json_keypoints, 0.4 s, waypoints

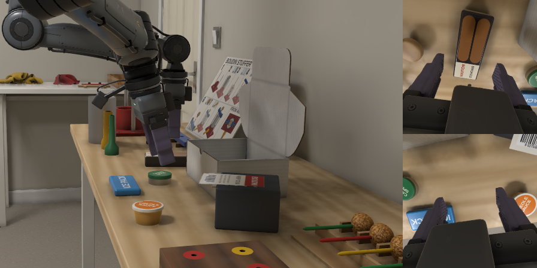R 264 -137 962, 27 0 -96, 0 -100 0, 78. L 366 188 951, 0 0 -100, -16 -99 0, 78. Base. Camera 29 -1175 1186, 29 94 -17, 96 -29 3
{"right": {"points": [231.1, -137.4, 1077.5, 263.4, -87.9, 962.2, 263.7, -185.9, 961.8]}, "left": {"points": [365.4, 187.9, 1070.6, 357.8, 139.2, 950.7, 373.7, 235.9, 950.5]}, "base": [0.0, 0.0, 0.000]}

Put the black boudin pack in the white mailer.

{"right": {"points": [160.9, -240.6, 1068.1, 195.4, -191.7, 953.1, 195.8, -289.6, 953.2]}, "left": {"points": [365.3, 188.1, 1070.7, 357.6, 139.5, 950.8, 373.5, 236.2, 950.6]}, "base": [0.0, -0.3, 0.000]}
